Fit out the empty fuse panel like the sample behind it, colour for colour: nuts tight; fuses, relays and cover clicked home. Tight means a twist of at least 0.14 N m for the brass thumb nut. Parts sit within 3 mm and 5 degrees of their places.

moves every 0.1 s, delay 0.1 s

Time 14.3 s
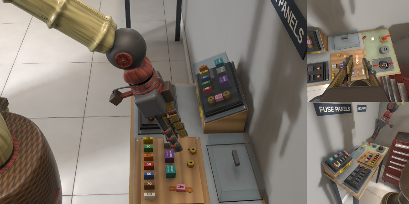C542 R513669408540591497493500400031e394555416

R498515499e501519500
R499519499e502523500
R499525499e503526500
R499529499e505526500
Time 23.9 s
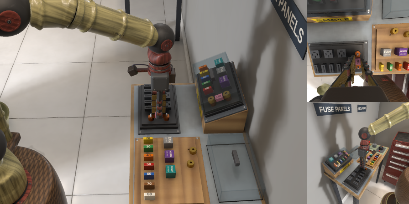C542 R504711476501600500503500400017e419597433

hold
hold
R499495499
R499485499
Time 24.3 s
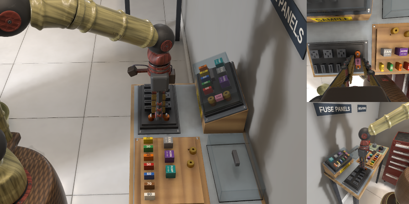C542 R503712476500600500503500400026e419598433

R501475496500499500509
R507474482500493500500
R515480467500487500500
R520490458500482500500
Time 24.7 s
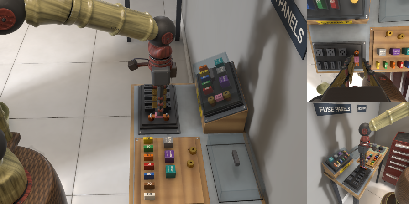C542 R505704474501600500507500400026e417595431

R522497455500480500500
R521501454500479500500
R521502455500479500500
R520502455499479499500
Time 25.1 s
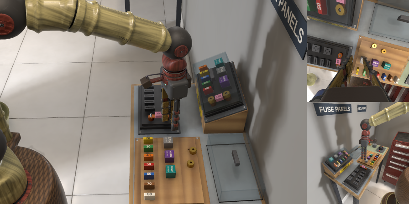C542 R514702455500600501535501406035e420595426

R520504455499480499500
R519509459499482499500
R516515465499486500500
R510518477499492500500
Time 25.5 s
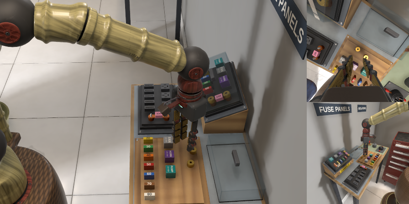C542 R522704438501600501558500419035e427597422

R505517488
R500510496
R498502499500500499500
hold
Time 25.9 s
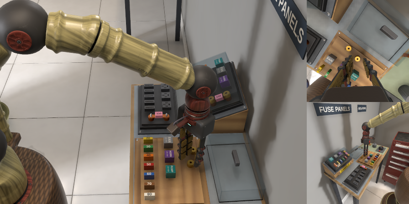C542 R527712430500600500566500425035e431600420

hold
R501508500
R501515501500500500465
R500512500
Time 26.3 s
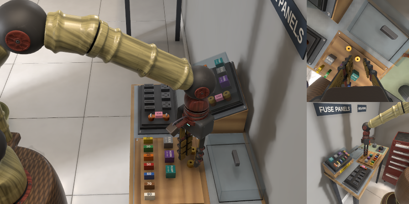C542 R527713430501600500566500425035e432600420

hold
hold
hold
hold
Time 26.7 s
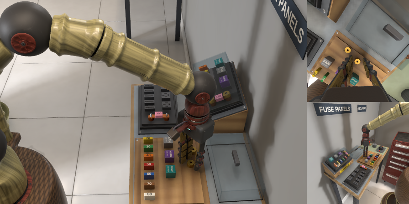C542 R527717430501600500566500425034e433601421

hold
hold
hold
hold
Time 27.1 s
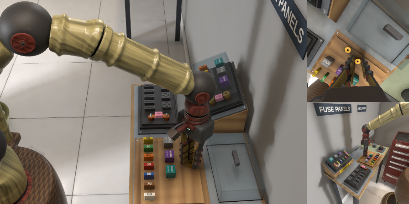C542 R527717430501600500566500425020e433601421

hold
hold
hold
hold
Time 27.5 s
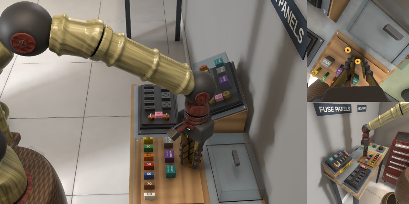C542 R527717430501600500566500425019e433601421

R499487500
R498475502500499500500
R495468513500496499500
R489470525500493500500
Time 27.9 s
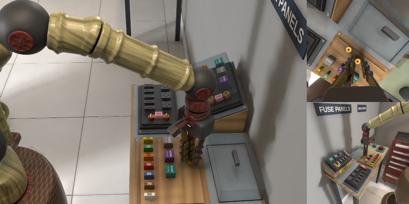C542 R527712431501600500567500426019e431600421

R485478537500491500500
R483487544500489500500
R481494546500489501500
R481494546501489501500
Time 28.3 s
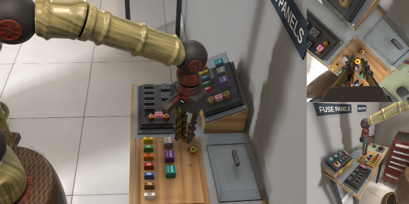C542 R521703445502600500576498435019e425596425

R482493545501489500500
R482494545501489500500
R482498542501491500500
R485503536501494500500
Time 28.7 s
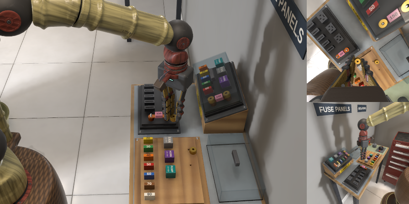C542 R514701466501600499585498448019e422595430

R490510522
R496513508
R499509500
R499502499
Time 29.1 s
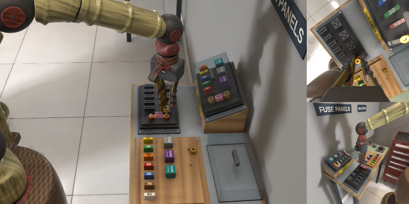C542 R510704476501600500588499453019e422596434

Re502509501
hold
hold
R500499498
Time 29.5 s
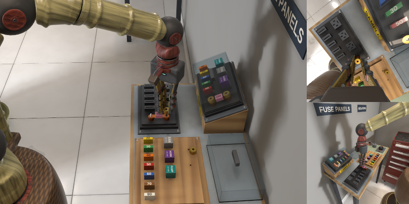C542 R510706476501600500588499453019e422597434

R500501498
R499502498
R499502499
R499502499
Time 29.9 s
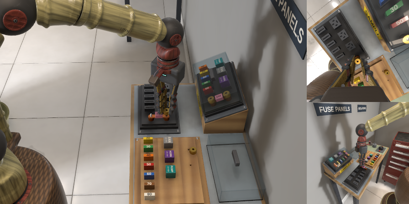C542 R510707476501600500588499453019e422597434

R499503499
R499502499
R499500499500503500500
R499499499500523500500
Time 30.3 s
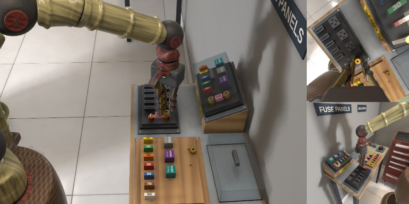C542 R510709476501600500588499453019e423598434

R499498499500544500500
R498498499500554500500
R498498499500556500500
R498498499500556500500
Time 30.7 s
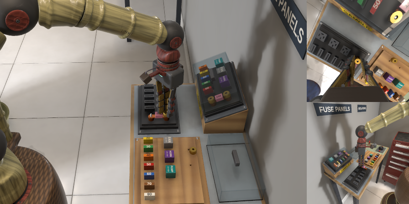C542 R510709476501600500552500414019e423598434

R498498499500552499500
R498498499500533499500
R499498499500513500500
Re501507500
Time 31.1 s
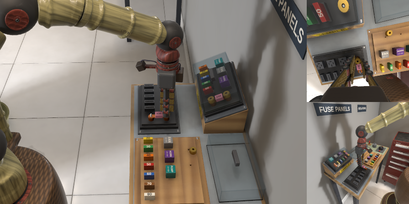C542 R510709476501600500485500401019e423597434

hold
hold
R499498499500499500517
hold
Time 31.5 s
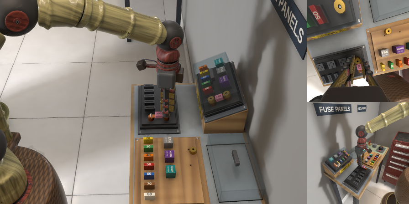C542 R510709476501600500483501402019e423598434

hold
hold
hold
hold
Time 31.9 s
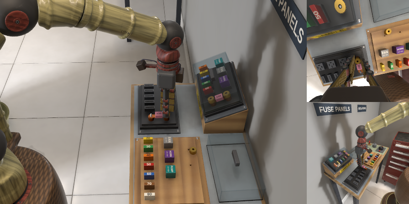C542 R510709476501600500483500401024e423598434

hold
hold
R497499499
R487501500
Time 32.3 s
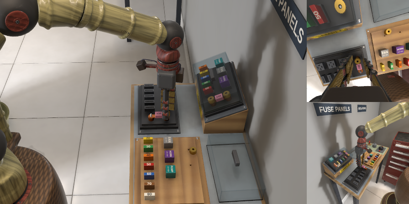C542 R510709476501600500483500401036e423598434

R478503500
R480502497
R490500492
R509499491
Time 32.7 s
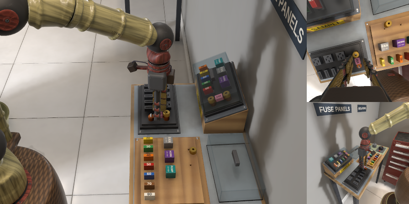C542 R503711476501600500483500401036e418597433

R524498492
R534498490
R531499490
R517498497
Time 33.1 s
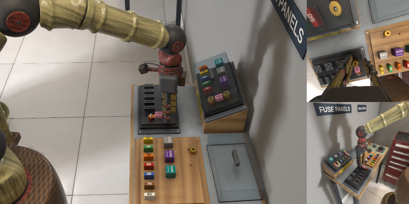C542 R511711474500600501484501401037e424598433

R500498504
R475498509
R457498509
R464498501
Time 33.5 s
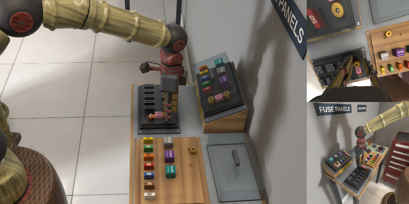C542 R512711475500600501483501401036e425599434

R485498493
R510500491
R526499492
R534499490
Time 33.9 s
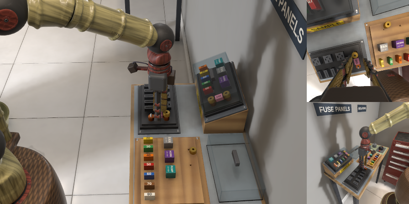C542 R505710475501600501484501401037e419596432

R531499491
R518498497
R500498503
R475498508
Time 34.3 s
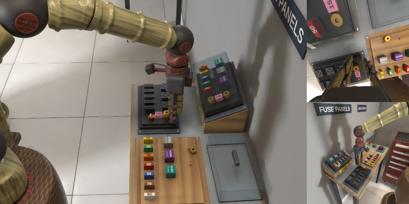C542 R516711474500600501483501401036e427599434

R458498509
R464498502
R485498494
R510499490
